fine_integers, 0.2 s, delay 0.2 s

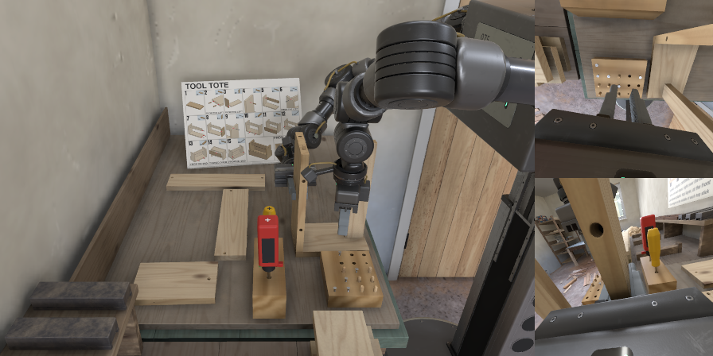R 530 -21 175, 0 100 0, 100 0 -1, 18. L 450 118 180, -1 0 -100, -24 -97 0, 23. Base. Camera 663 853 741, -5 -86 -51, -100 6 1
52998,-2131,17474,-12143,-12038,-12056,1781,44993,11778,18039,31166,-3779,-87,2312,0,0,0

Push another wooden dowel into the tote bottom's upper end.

53029,-2114,17467,-12188,-11953,-11969,17,43909,12963,10704,31154,-3877,-73,2312,1,0,0
